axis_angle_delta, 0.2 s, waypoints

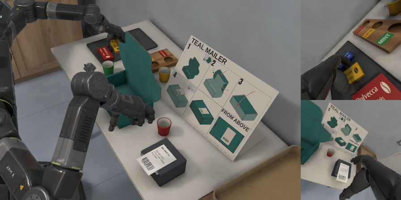R 440 -320 250, 0 0 -100, 100 0 0, 96, tips 15 -12 123, 24 105 124, 6 106 125, -10 40 67, -21 39 60. L 588 398 19, 0 0 -100, -100 0 0, 57, tips 15 -11 124, 24 -83 125, 6 -82 125, -10 -40 66, -21 -39 60. Base. Camera 266 -939 974, 25 67 -70, 94 -34 1

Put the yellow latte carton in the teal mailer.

right position: 0.0 0.0 0.0; thumb: 0.0 0.0 0.0; index: 0.0 0.0 0.0; middle: -0.1 0.0 0.0; ring: 0.0 0.0 0.0; little: 0.0 0.0 0.0
left position: 0.0 0.0 0.0; gripper: 4.9; thumb: 0.0 -0.6 0.0; index: 0.0 0.5 0.0; middle: 0.0 0.5 0.0; ring: 0.0 0.0 0.0; little: 0.0 0.0 0.0
base: 0.0 0.0 0.0
